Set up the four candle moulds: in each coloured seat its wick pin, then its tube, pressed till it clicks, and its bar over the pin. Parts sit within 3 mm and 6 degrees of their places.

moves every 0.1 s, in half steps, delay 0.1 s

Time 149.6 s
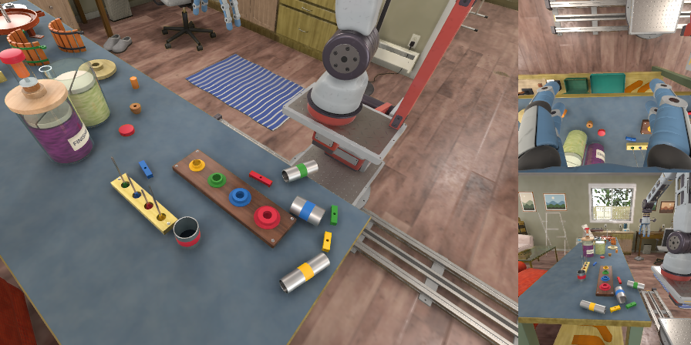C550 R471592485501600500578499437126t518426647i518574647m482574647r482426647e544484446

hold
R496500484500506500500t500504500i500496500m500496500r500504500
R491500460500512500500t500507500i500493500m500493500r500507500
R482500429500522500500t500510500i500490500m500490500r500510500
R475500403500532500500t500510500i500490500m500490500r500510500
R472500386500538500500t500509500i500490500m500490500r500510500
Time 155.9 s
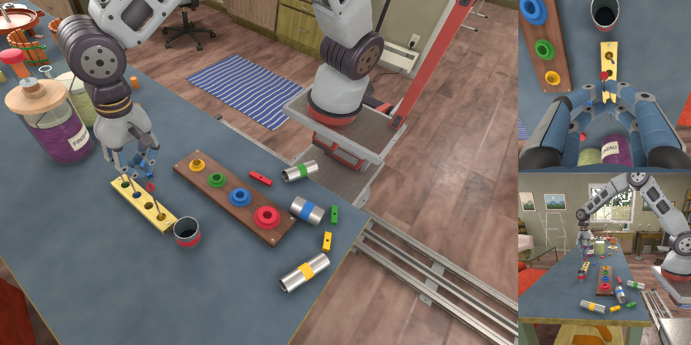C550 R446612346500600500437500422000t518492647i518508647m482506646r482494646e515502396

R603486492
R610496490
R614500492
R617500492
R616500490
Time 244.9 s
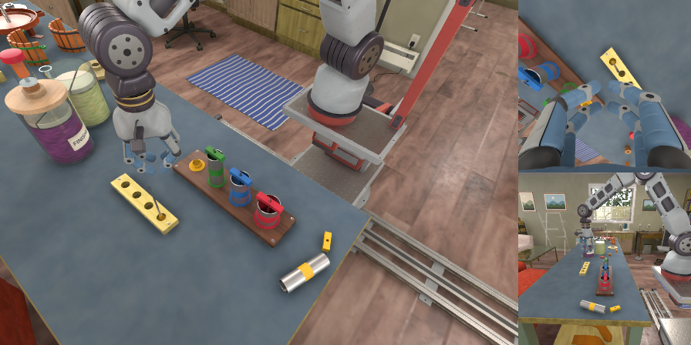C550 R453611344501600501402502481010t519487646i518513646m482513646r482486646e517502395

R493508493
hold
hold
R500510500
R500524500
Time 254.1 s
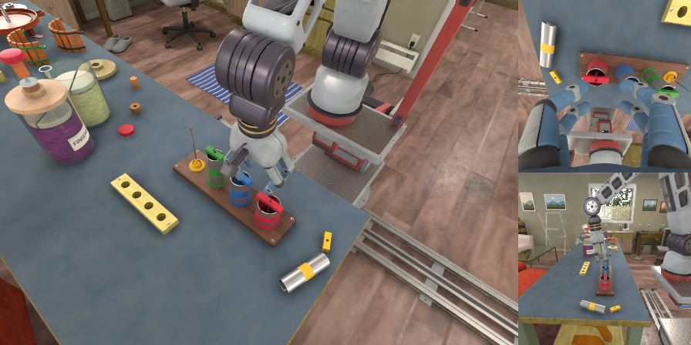C550 R511607332509598515418499557046t519469647i518531647m482531647r482469647e543493390

R575564414506534494500
R575586414504534493500
R567600423504532493500
R556602434503528494500
R541588453501520496500
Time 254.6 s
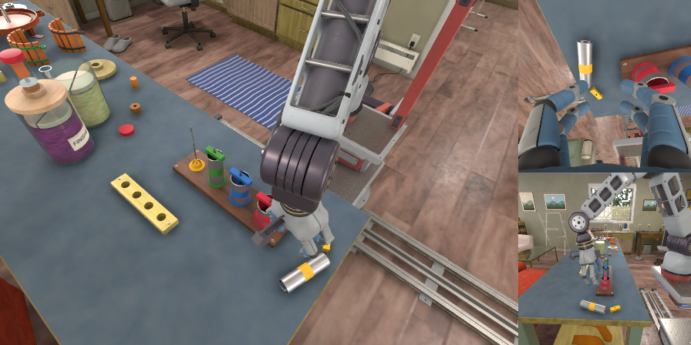C550 R530627311519597516439499579046t519469647i518531647m482531647r482469647e543508367

R525562471500512497500
R510532487499506499500
hold
R500500500
hold
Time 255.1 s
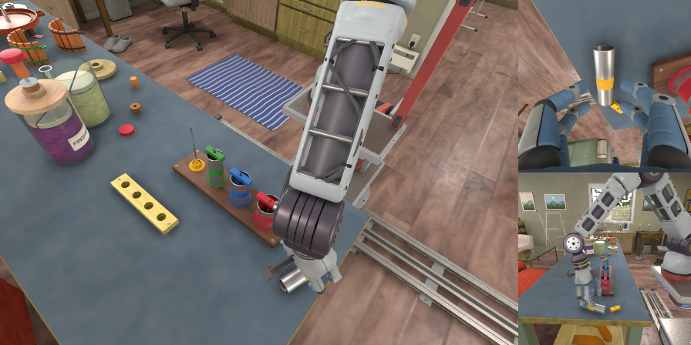C550 R535638305522596515446499584046t519469647i518531647m482531647r482469647e543513362

R500502500
R499510501
R499520501
R500532500
R501536501
R501534501
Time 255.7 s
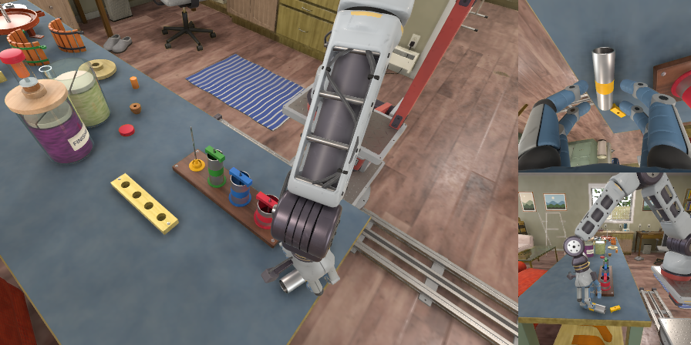C550 R535643306522596515445499584046t519469647i518531647m482531647r482469647e542516359

R500528500
R500520500
R500512500
hold
hold
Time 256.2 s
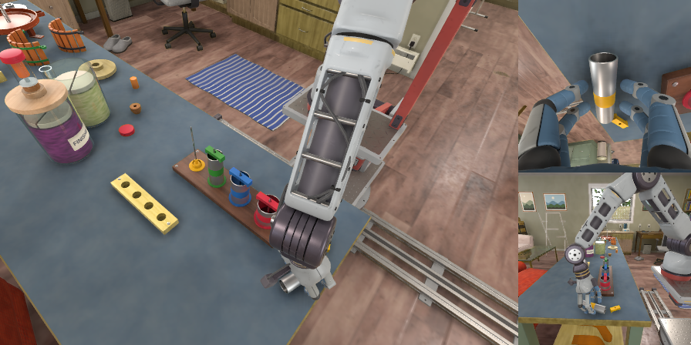C550 R535649306522596515445499584046t519469647i518531647m482531647r482469647e541518357

R500500500t500502500i500497500m500498500r500502500
Rt500506500i500494500m500495500r500505500
Rm500495500r500505500
Rt500506500i500494500m500495500r500505500
Rt500506500i500494500m500495500r500505500
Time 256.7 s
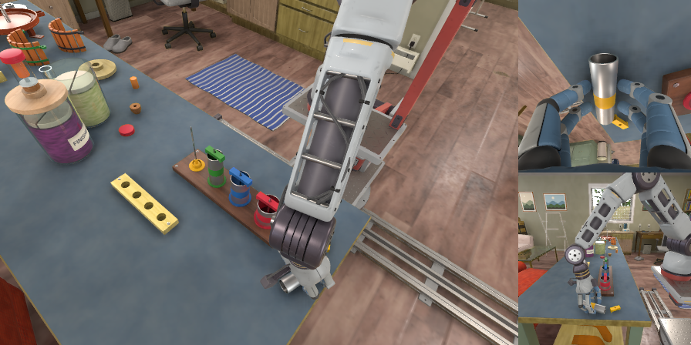C550 R535649306522596515445499584035t519475647i518526647m482527647r482473647e541519357

Rt500506500i500494500m500495500r500505500
Rt500503500i500497500m500495500r500505500
Rt500500499i500499499m500494500r500505500
Rt500503499i500496499m500498500r500501500
Rt500513496i500482494m500485495r500515495
Rt500524491i500468486m500471487r500529487
Rt500529486i500460478m500462479r500538479
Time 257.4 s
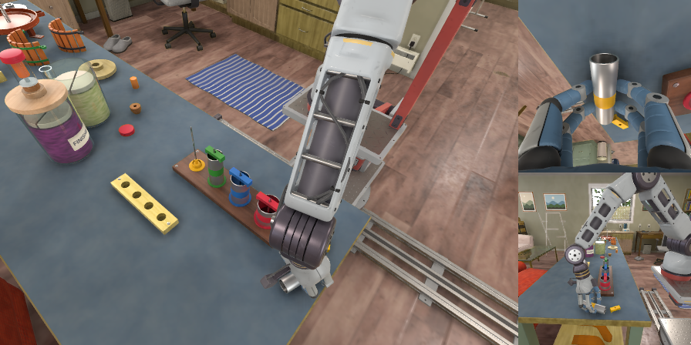C550 R535649306522596515445499584026t519479647i518522647m482521647r482479647e541519357

Rr500536480
Rr500536481
hold
hold
R492478509497496506500
R483452520493494510500
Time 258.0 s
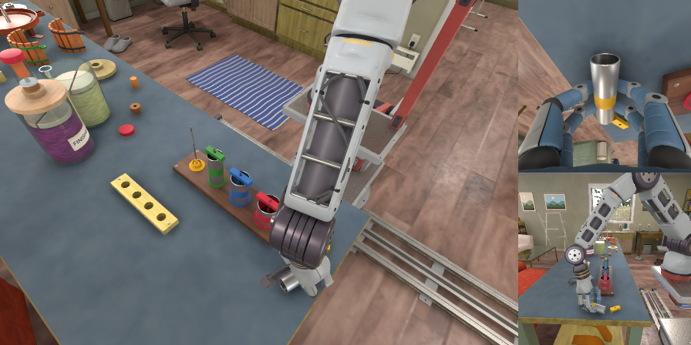C550 R535649306522596515445499584024t519481646i518521647m482521646r482480646e541519357

R473420533487490516500
R465402541486486520500
R464390546485486521500
R462392544486486520500
R461390546485486519500
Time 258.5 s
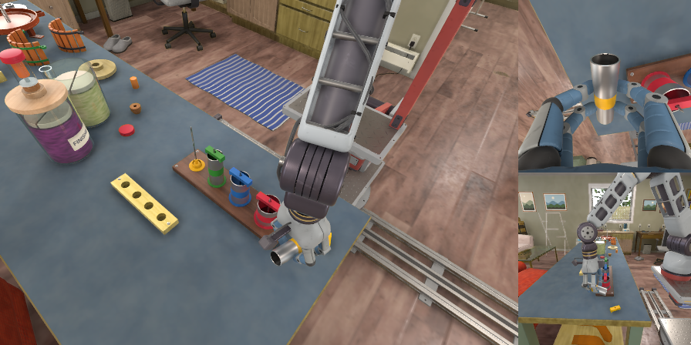C550 R526626315505600504437500577024t519481646i518521647m482521646r482480646e547497381

R461392546483486520500
R462392547483486520500
R464392546483484520500
R461392546482484519500
R461392546482486519500
